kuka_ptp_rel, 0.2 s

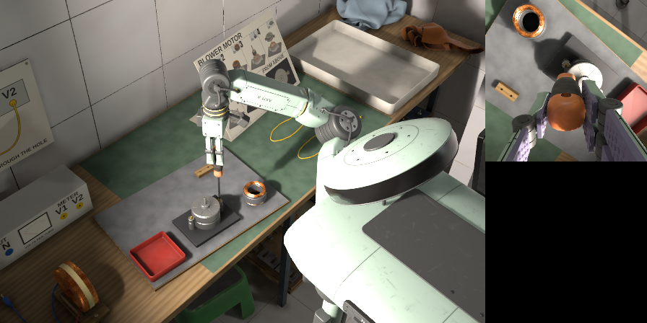R joints 54 111 -57 100 -60 116 -159, 631 11 1108, 0 1 -100, -63 78 0, 31. Torso joints 613. Base. Camera -247 676 2148, 54 -47 -70, -65 -76 0

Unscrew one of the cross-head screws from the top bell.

PTP_REL {A1 0.39, A2 1.15, A3 -0.13, A4 -0.56, A5 0.86, A6 -0.30, A7 -0.50}
GRIP(21.8)
SET_torso({t1 -1.0})
